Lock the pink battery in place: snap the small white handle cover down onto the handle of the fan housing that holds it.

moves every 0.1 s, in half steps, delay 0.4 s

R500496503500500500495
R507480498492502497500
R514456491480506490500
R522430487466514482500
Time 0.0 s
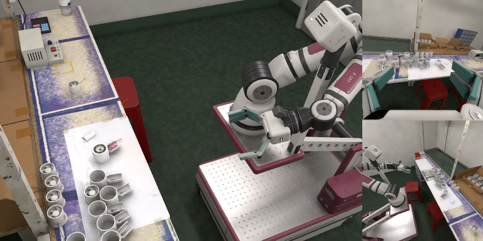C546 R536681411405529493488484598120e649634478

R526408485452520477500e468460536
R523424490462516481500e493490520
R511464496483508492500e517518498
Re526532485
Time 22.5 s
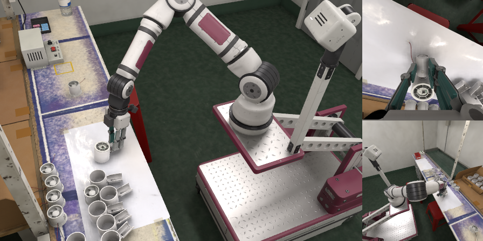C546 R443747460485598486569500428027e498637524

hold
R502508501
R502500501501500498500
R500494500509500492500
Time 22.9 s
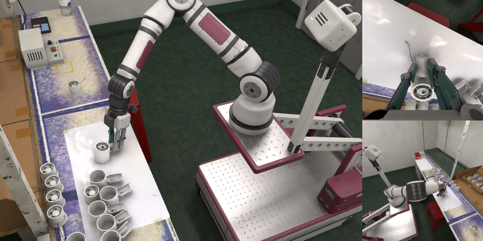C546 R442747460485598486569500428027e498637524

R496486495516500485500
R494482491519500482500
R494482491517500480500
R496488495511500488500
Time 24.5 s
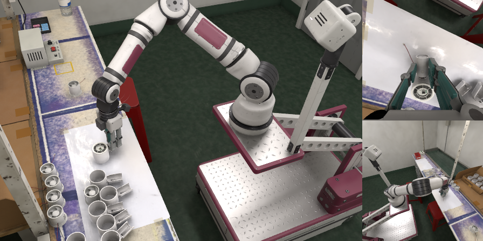C546 R441745458499600500569500428027e492640515

hold
hold
hold
hold
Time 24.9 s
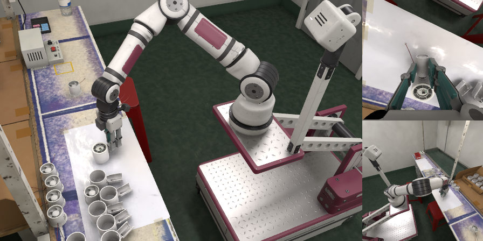C546 R441745458499600500569500428027e492640515

hold
hold
R502500501
R502504501500500500519e495510504
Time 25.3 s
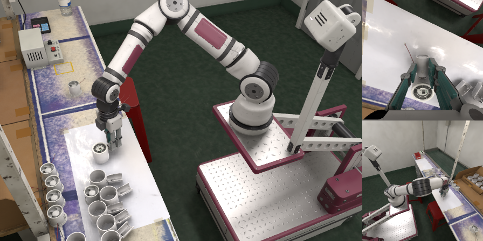C546 R441745458499600500569500428027e492640515

hold
hold
hold
R503492500
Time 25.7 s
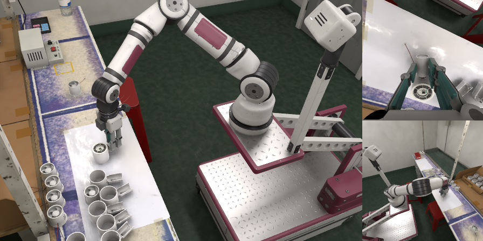C546 R441745459499600500569500428027e492640515

R503472500500500503500
R504448501498500509500
R513426502494500521500
R524412505492500531500e582416517
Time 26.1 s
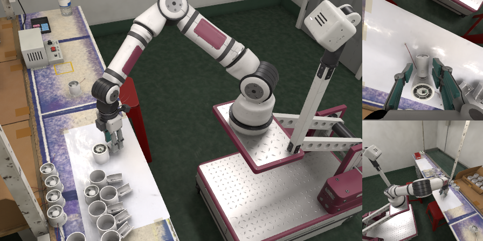C546 R441745459500600500569500428046e492641516

R540410507492500537500e603404512
R550422510492500537500e615404496
R551440508493500532500e610416480
R546462509495500526500e592436471
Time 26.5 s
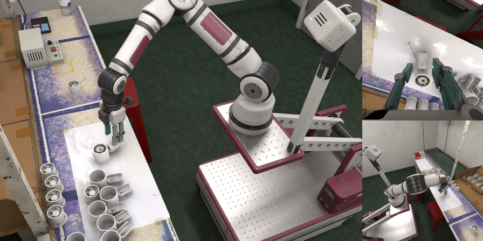C546 R443731459485599497569508428046e504627518

R529480504496500515500e553464480
Re518490493
hold
hold
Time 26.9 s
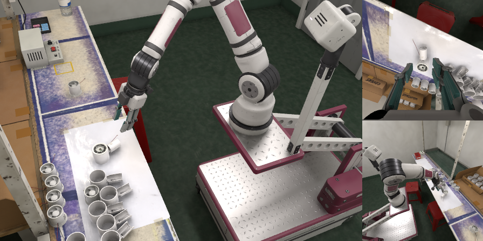C546 R452719461463593492565520427046e523612517

R502496501
hold
hold
hold
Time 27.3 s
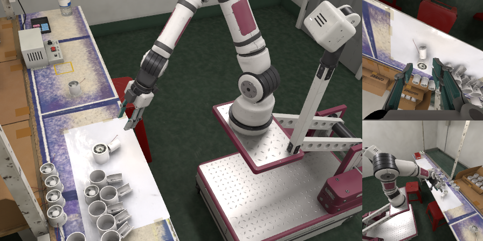C546 R455718461459591491564522427046e530607514

hold
hold
hold
hold
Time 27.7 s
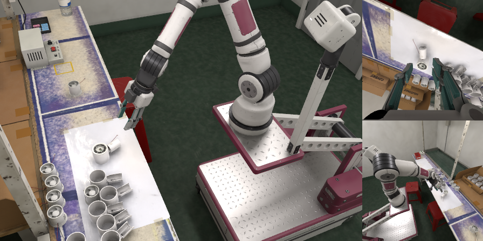C546 R455718461459591491564522427046e530607514

hold
hold
hold
hold
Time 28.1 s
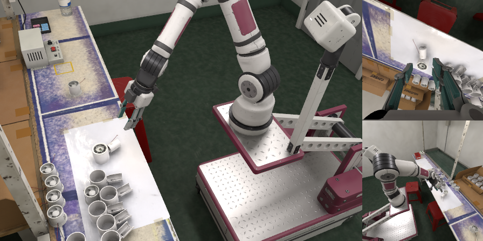C546 R455718461459591491564522427046e530607514

done
